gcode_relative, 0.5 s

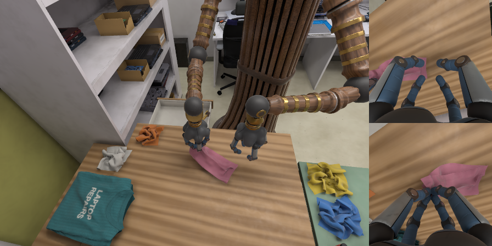R 652 109 886, 1 0 -100, 53 85 0, 5, tips 0 -10 180, 14 0 180, 1 14 179, -10 -1 177. L 527 318 929, 0 0 -100, -82 57 0, 50, tips 0 35 179, 35 0 179, 0 -34 179, -35 0 179. Base. Camera 1010 542 1699, -38 -55 -74, -74 66 -11

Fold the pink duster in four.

T1 G91 G1 X-1.3 Y5.6 Z13.4 A0.0 B0.0 C0.0 S0.0
